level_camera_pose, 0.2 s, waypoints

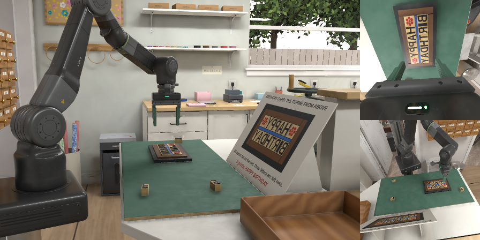R -54 222 1330, 0 100 0, -98 0 -18, 80. Camera 355, 0 16 99, 100 0 0
R487556583500600500402500482080

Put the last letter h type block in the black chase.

R487556584500600500402500481080
